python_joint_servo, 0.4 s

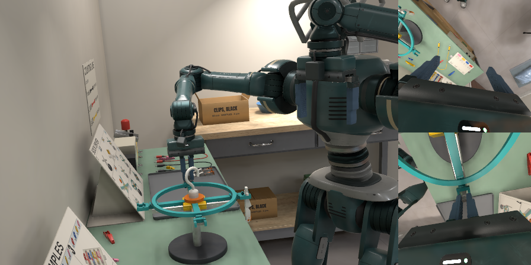R joints 105 63 -112 114 -87 79 -10, 408 -289 1015, -1 0 -100, 86 -51 -1, 11. L joints 131 46 -104 93 -61 105 -132, 433 238 1272, 0 0 -100, 0 100 0, 110. Torso joints 473. Base. Camera 1218 805 1476, -60 -76 -23, -77 63 -7
right.servo_j([1.825, 1.107, -1.962, 1.989, -1.527, 1.386, -0.180])
right.gripper.move(0.011)
left.servo_j([2.286, 0.805, -1.810, 1.629, -1.064, 1.826, -2.309])
left.gripper.move(0.110)
torso.move(0.473)
base.move(0.000, 0.000, 0.000)

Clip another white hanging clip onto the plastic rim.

right.servo_j([1.841, 1.121, -1.951, 1.998, -1.514, 1.409, -0.186])
right.gripper.move(0.000)
